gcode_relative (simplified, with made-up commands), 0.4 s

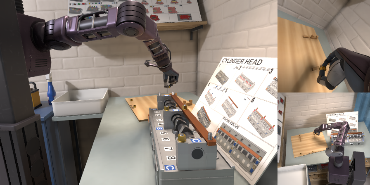R 328 -569 119, 1 0 -100, 88 -47 1, 3, tips 15 27 90, 15 48 92, 6 37 53, -9 35 48, -18 35 43. Base. Camera -581 -600 294, 96 20 -21, 19 -98 -5

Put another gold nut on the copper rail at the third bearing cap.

G91 G1 X-79.2 Y-40.1 Z26.4 A0.3 B-0.1 C-5.3 S0.0
